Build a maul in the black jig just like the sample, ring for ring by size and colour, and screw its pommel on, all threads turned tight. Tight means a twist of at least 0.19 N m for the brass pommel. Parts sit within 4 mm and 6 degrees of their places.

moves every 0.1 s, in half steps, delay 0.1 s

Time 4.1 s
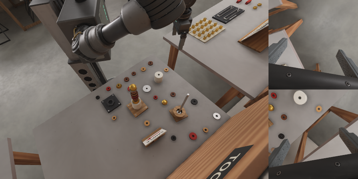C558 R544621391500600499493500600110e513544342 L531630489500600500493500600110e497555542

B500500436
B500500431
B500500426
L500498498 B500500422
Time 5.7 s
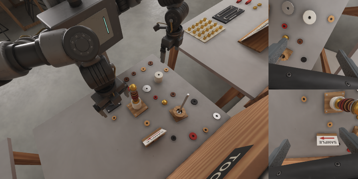C558 R466621304500600500572500569110e409544296 L533630376500600500572500569110e553554436

R502500502 B500500456
L502500502 B500500464
B500500473
B500500481
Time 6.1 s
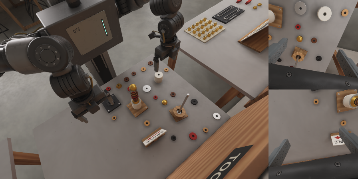C558 R450621298500600500580500560110e391544298 L526630362500600500580500560110e553554418

R504498503 L502500502 B500500490
L502500502
L502500502
hold
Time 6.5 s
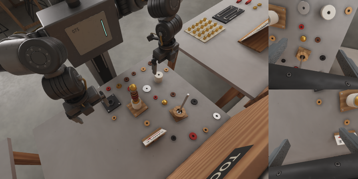C558 R447620298500600500582500557110e386544299 L524630359500600500582500557110e552555413

R500500500
hold
hold
hold
R500502502500486500500e499490506 L505504497500514500460e496492501
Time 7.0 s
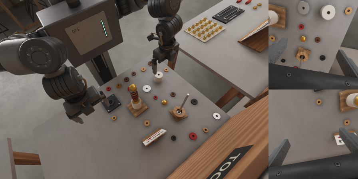C558 R447620298500600500582500557110e386544299 L524630359500600500582500557110e552555413

R499504504500470500500e499476516 L509510494500532500460e489480502
R500506508500442500500e499464524 L514520488500558500460e479460502
R500508510500418500500e500472520 L519528485500582500460e478464498
R500510510500400500500e500484512 L521530486500600500460e487486491
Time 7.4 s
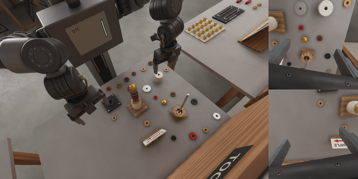C558 R448621298499600500567500574110e386540302 L526632358500600500593500537091e550550413

R500512510500392500500e501490506 L519532483500610500464e496504489
R502512509500388500500e502496502 L519532483500614500500e501514486
R500512508500386500500 L519532485500614500500
R500510510500386500500 L517530485498614500500
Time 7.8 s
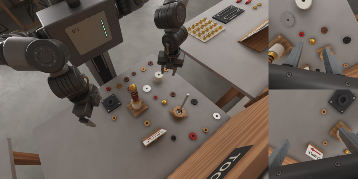C558 R448624300500600500498500600110e387538304 L530639355500600501593500463040e548550411

R500508510500386500500 L515528485498614500500
R499510508500386500500e502490509 L515526485500614500500e489500484
R499510508500386500500e502488511 L515526485500614498500e493508482
R499510508500386500500e502488509 L516526483499612494500e497514483
